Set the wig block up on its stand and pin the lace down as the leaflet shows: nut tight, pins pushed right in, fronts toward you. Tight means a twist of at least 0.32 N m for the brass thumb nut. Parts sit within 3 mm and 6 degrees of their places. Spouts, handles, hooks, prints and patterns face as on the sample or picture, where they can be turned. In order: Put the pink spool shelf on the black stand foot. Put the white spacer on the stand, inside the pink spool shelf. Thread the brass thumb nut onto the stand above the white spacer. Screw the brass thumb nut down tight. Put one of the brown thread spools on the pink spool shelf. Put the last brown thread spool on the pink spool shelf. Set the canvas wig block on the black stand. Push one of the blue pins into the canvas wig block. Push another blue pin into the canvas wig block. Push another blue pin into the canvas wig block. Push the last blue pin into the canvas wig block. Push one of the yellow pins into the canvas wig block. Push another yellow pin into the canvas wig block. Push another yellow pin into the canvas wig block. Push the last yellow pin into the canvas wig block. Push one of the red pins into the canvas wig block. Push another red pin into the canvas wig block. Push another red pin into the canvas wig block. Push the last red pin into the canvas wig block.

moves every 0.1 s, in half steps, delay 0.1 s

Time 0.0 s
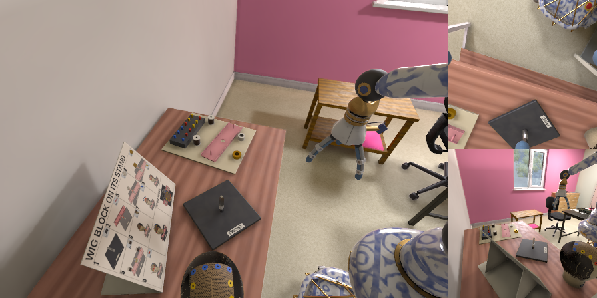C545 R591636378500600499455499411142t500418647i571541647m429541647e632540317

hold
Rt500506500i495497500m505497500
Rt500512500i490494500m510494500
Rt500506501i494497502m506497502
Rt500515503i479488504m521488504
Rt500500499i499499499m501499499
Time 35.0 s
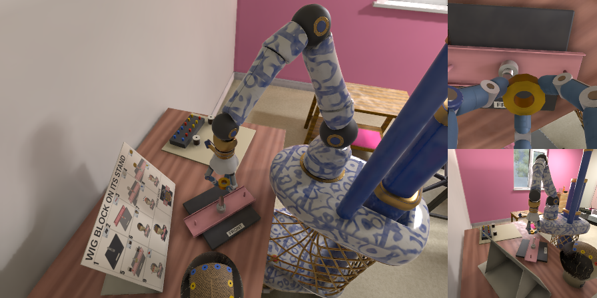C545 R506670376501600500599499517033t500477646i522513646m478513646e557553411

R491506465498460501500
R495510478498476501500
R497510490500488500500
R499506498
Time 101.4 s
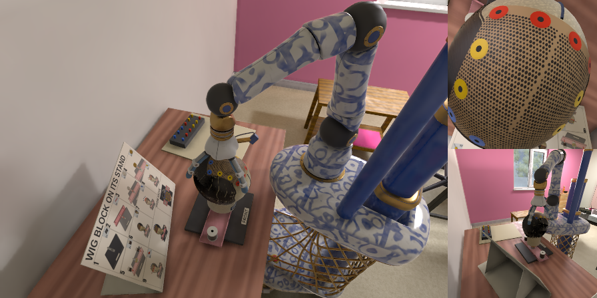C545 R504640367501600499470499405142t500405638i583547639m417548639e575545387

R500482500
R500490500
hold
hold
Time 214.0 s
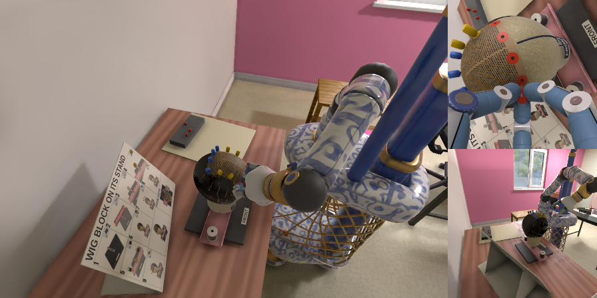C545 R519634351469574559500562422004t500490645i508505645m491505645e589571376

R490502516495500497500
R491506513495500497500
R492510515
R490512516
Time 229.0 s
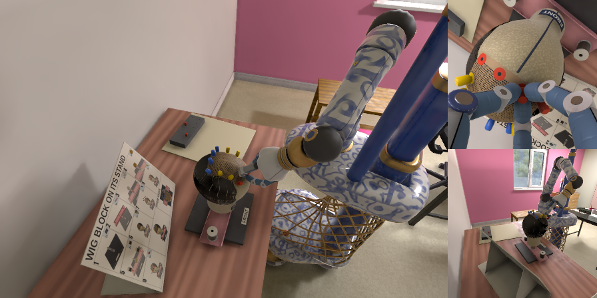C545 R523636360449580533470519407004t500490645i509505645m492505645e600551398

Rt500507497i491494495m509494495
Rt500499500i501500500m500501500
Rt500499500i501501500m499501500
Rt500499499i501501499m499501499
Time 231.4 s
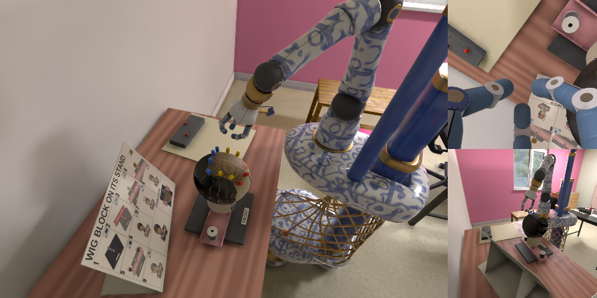C545 R510637408468592521471511405021t500481646i516510647m484509646e601544422

R442558565491502490500
R442560563491502490500
R440562564493502490500
R440562564493502490500
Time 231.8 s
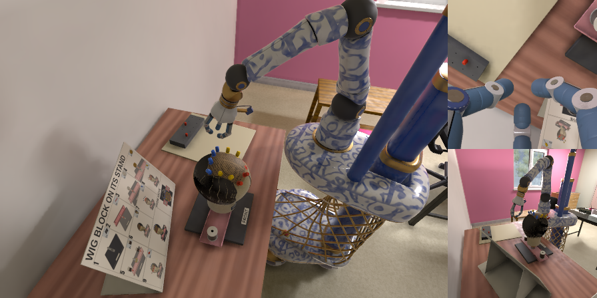C545 R497650422476596515470507405021t500481646i516510647m484509646e586549417

R444562563493500490500
R444562563491500490500
R442562563491502490500
R442562565493502490500
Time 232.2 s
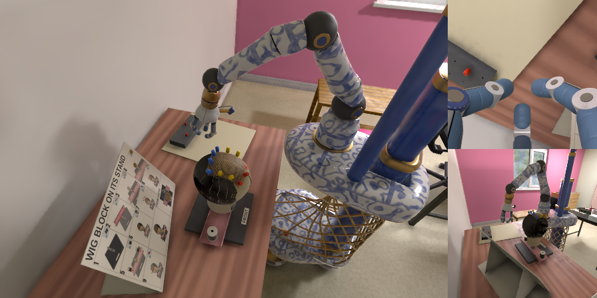C545 R483666437486599509469504405021t500481646i516510647m484509646e562563424

R442560565493502490500e424574539
R443558567493502490500e428580545
R445556569493500490500e436586553
R448554572493500492500e442594557
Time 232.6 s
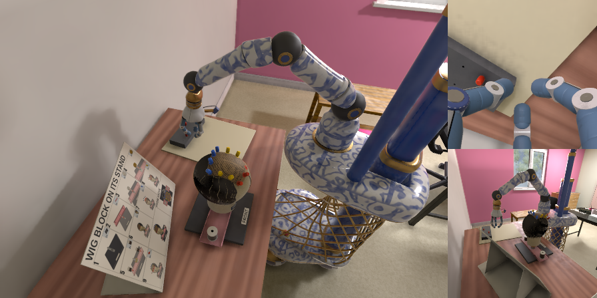C545 R471679452495600503468501405021t500481646i516510647m484509646e546581434

R457546565494502493500e453590554
R464538555494502493500
R477532534
R487532519
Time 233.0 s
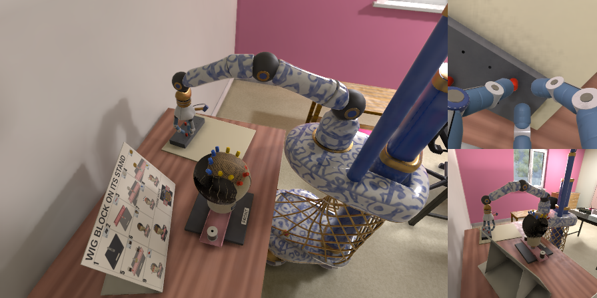C545 R463688464500600499468499405021t500481646i516510647m484509646e538599444

R496526507500500500500
R499522502
R500512500
hold
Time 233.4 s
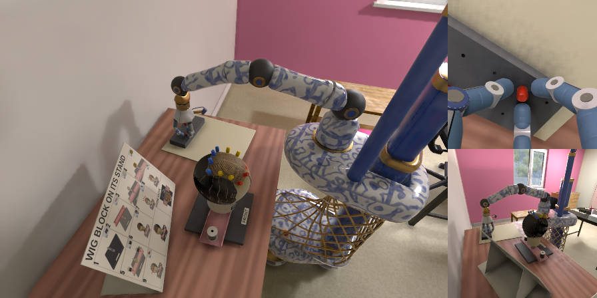C545 R463693465501600499468499405021t500481646i516510647m484509646e537603445

hold
hold
Rt500502500i498498500m502499500
R500500500500502500500t500504500i496497500m504498500
Rt500504500
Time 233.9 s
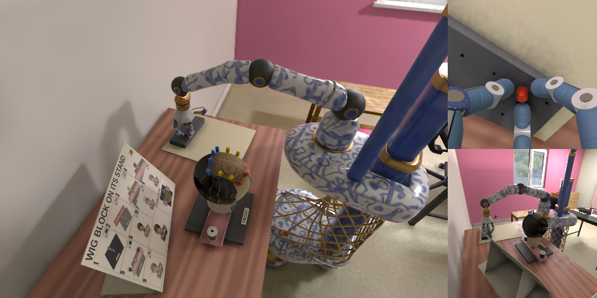C545 R463693465500600499467499405020t500482646i515509647m484509646e537603445

Rt500504500i495497500m504498500
Rt500504500i495497500m504498500
Rt500504500i495497500m504498500
Rt500504500i495497499m504498500
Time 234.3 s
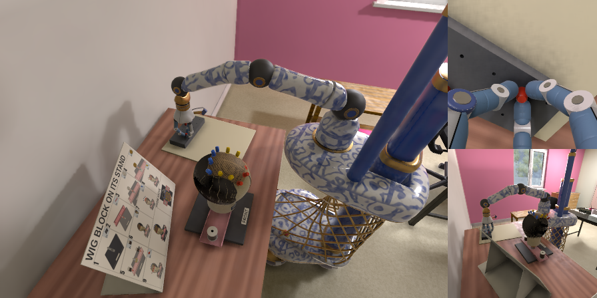C545 R463693465500600499467499406010t500487646i510506647m488507647e537603445

R500498500t500504498i494496496m505497497
R500490500t500511493i484491489m515491490
R500478500t500518488i476486481m524486482
R502466499t500520488i475486480m525486481
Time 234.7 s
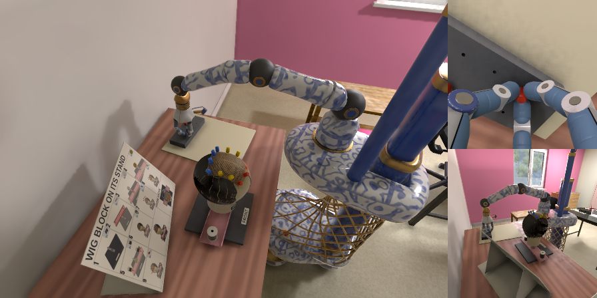C545 R463690465500600499467499406005t500489646i508505646m490505646e537602445

R505460494501498502500t500519489
R516464476499498504500i476486481
R531470457500500506500
R545464441499500511500t500513493i482489488m518490488
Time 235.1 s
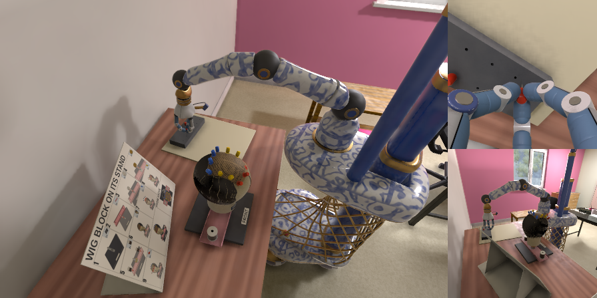C545 R466683460497600499467498405005t500489645i508505646m490505646e541590441

R556458429500500513500i482489487
R563452425500500513500t500516491i480488485m521489485e566402449
R565452424500500513500t500518490i477486483m523488483
R567450425500500513500t500519489i476486482m524487482
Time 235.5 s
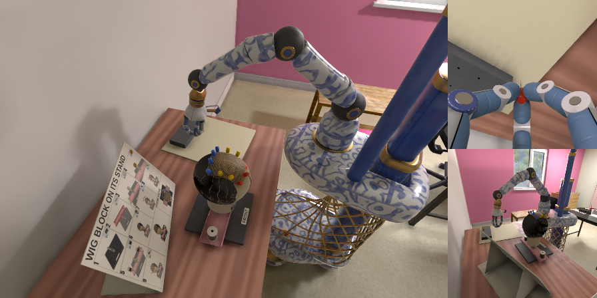C545 R478673444486599499468494405005t500489646i508505646m490505646e556568431

R569450429498500513500i476486481
R569448431498500513500m524487482
R569446431500500513500
R570446433500500513500
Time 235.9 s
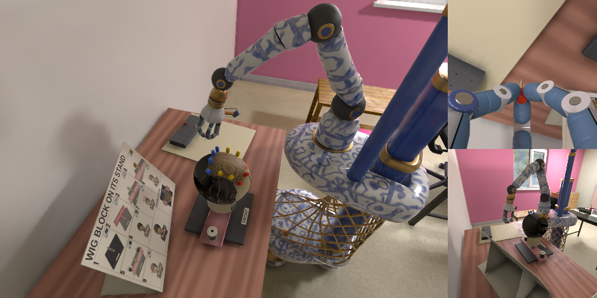C545 R491663431476597498468490406005t500489645i508505646m490505646e570556427

R570444433498500513500
R569444438498500513500
R567444438500500513500
R566442436500500513500
